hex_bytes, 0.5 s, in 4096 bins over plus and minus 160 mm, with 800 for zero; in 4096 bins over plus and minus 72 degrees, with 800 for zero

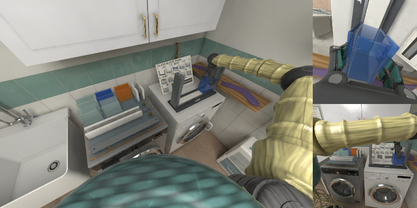R 484 590 814, 21 97 12, -49 0 87, 80. Base. Head -8 48. Camera 1592, 0 75 67, 100 0 0

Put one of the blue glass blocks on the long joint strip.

8028028567FE8127F816F800800800800800
